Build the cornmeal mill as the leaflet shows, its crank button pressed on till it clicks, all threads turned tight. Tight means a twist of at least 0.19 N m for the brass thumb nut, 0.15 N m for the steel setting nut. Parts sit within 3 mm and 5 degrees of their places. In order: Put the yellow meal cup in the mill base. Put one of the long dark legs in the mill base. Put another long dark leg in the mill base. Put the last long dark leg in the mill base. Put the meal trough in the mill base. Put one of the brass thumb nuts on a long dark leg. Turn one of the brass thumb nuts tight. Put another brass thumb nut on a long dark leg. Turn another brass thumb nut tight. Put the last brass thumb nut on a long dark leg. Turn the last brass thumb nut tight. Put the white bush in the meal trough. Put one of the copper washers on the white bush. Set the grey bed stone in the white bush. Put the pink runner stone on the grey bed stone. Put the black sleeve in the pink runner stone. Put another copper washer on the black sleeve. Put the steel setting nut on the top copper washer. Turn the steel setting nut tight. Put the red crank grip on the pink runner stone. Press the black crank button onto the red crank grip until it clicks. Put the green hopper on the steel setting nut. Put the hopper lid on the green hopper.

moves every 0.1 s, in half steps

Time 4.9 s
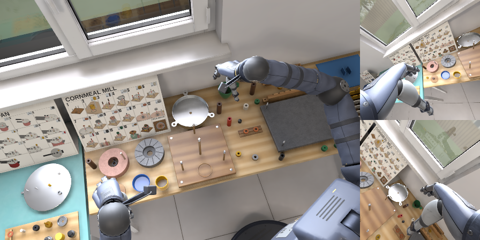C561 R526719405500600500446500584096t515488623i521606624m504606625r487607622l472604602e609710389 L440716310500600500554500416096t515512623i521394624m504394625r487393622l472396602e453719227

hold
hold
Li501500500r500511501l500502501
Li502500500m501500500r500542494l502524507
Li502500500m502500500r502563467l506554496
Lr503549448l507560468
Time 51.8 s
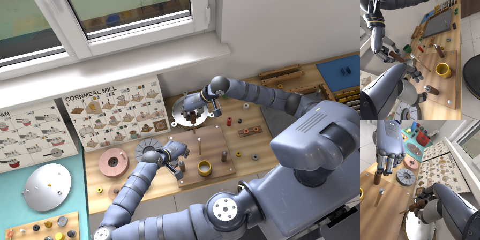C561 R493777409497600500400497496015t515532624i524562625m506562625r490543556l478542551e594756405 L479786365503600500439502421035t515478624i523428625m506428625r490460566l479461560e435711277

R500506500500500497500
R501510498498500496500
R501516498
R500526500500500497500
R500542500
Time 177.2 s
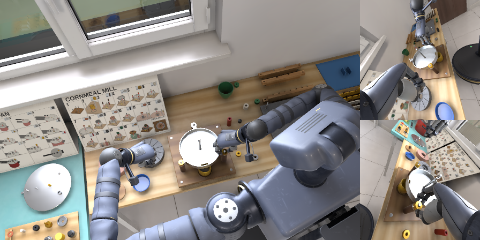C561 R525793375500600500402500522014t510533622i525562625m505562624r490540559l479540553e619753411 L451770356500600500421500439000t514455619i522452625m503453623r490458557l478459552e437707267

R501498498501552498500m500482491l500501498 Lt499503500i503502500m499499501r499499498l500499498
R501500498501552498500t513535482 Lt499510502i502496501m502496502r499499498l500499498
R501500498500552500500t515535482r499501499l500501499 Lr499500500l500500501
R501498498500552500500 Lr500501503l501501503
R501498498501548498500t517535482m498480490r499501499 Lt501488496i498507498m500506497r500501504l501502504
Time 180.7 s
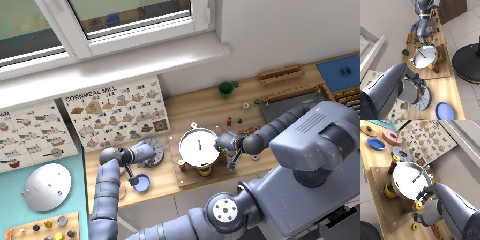C561 R525793375500600501421500562030t514522624i524572625m505563622r490540566l479539560e609764401 L451770356500600500420500439000t514464621i524452625m505450626r490457556l478458551e437707267

R504500501500412500500m500503501 Lt501487495i498505498m500506496r500502504l501502504
R500498500498400499500m501505502e554424562 Lt504471487i496511494m499514491r500501502l501501502
R500498500497396500500m501505502 Lt505466482i496514492m499517488r500500499l500499500
R499498502497406500500m501505502 Lt504476488i496509495m498512492r500499497l500499498
R500498500497422500500i500496499 Lt503485492i498504497m497507495
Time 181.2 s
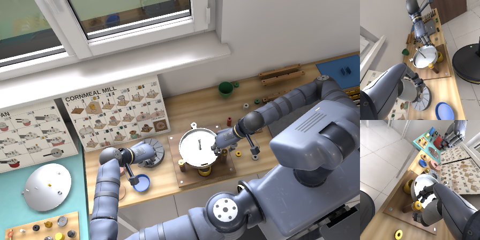C561 R525793376501600501402501479036t515522624i523577626m506570625r490540566l479539560e620745416 L451770356500600500421500439000t513456619i520452625m507452624r490458557l478459552e437707267

R502498497496446502500i501494499 Lt502494496i502504498m497504498r500499498l500499498
R505498494496474502500i501491499m500501500 Lt501503500i504500500m500500501r500499498l500499498
Rt500504500i502498499m500494499 Lt500510503i502496502m502496503r500499498l500499498
Ri502499499m500494499 Lm502496502r500500501l501500501
R507498490m500495500 Lm501498501r500501503l501501503
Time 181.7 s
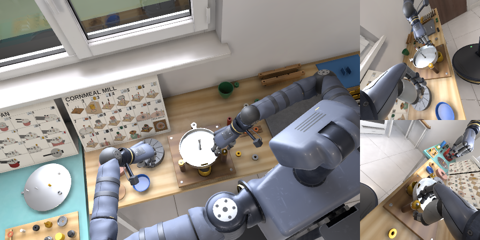C561 R524793376500600501407500463032t515526624i522579625m506566625r490540566l479539560e619740418 L450770356500600500421500439000t514463621i525449626m505450626r490457556l478458551e437707267

Rt500503500i502500500m500496500 Lt501488496i497508497m500507496r500502504l501502504
Rt500503500i502500500m500496500 Lt504472487i494516492m499515490r500501502
R505498494500498500500i501501500m500495500 Lt505466482i494518490m499517488r500500499l501500500
R501500498t500503500m500501500 Lt504477488i497511494m499512492r500499497l500499498
L500500500t502486493i499507497m498508496
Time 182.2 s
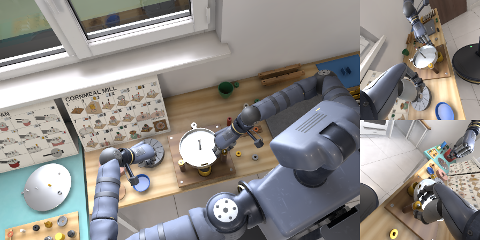C561 R525793375500600500407500462028t515529624i524580625m506564625r490540566l479539560e619740418 L451770356500600500421500439000t513456619i518451625m506453624r490458557l478459552e437707267

Rt500503500 Lt501494497i503505498m498504498r500499498l500499498
Rt501509498i500494500m500493498r500501499l500500499 Lt501502500i505502500m500499500r500499498l500499498
Rt502517494i499490499m500488496r500500497l501500497 Lt500510502i502496501m502496502r500499498
Ri499491499r500500497 Lr500500501l500500501
R500498497500506500500t503520493i499493499m499488495r500500497l501500497 Lt499507502r500501503l501501503
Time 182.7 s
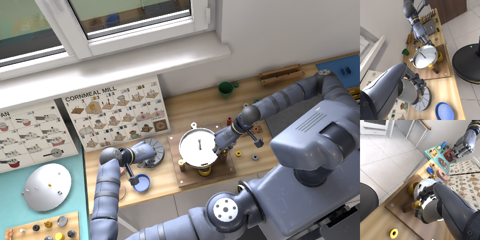C561 R525793376500600500407500463019t515532623i523570624m507563625r490540563l479539557e619740418 L451770356500600500421500439000t514463620i524452625m505450625r490457556l478458551e437707267

R501498496500520500500t503523491i500494499m499486494r500500497l501500498 Lt501488496i498504498m500506496r500501504l501502504
R501498496500532500500t503526489i500493498m499484492l500500498 Lt504471487i496511494m499514491l501501502
R499498494500542500500t505529486i499493498m499482491r500500497l500500498 Lt505466482i496514492m499517489r499500500l501500500
R499498494500550500500t506532484i499491498m499479490l500500498e499534482 Lt504476488i497509495m498511493r500499497l500499498
R499498494500554500500t509534483i499491498m499478489r500501497l500501498 Lt503485492i498504497m497508495
